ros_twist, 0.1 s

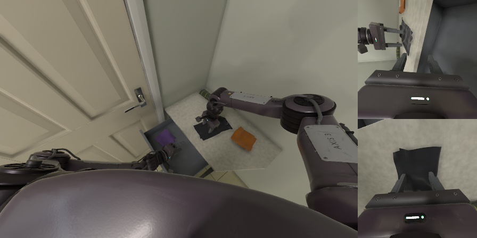R 527 -116 839, 0 0 -100, 82 57 0, 60. L 371 34 837, 64 -65 -41, -35 23 -91, 56. Base. Head 9 57. Camera 124 12 1530, 53 8 -84, 15 -99 0

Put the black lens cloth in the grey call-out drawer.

right_twist: {linear: {x: -0.001, y: 0.006, z: -0.049}, angular: {x: 0.00, y: 0.00, z: 0.00}}
right_gripper: {position: 0.060}
left_twist: {linear: {x: 0.000, y: 0.000, z: 0.000}, angular: {x: 0.00, y: 0.00, z: 0.00}}
left_gripper: {position: 0.056}
cmd_vel: {linear: {x: 0.000, y: 0.000}, angular: {z: 0.00}}
head: {pan: 0.00, tilt: 0.00}
